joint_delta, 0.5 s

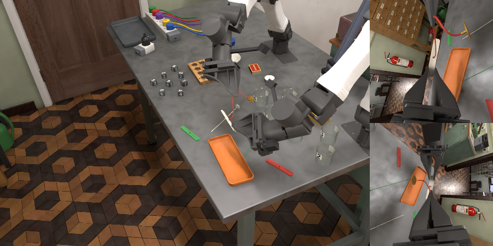R joints 41 34 68 27 68 91, 435 164 194, 30 75 -59, 50 41 77, 0. L joints -12 -2 134 -7 52 91, 460 240 141, 75 -48 -46, -58 -13 -80, 14. Camera 748 987 828, -15 -75 -64, -96 26 -9

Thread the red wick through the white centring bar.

R521488519476575495500 L500500500500500500497
